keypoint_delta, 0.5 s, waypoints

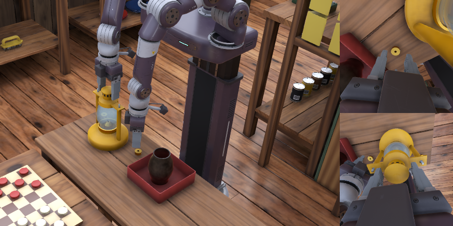R -144 968 1453, 0 100 0, -69 0 72, 66. L -34 1118 1376, 0 100 0, 4 0 100, 42. Base. Camera 1983, 4 58 81, 100 -8 0

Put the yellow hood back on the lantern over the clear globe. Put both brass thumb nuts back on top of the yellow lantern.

R498463506 L500500500 B500500500
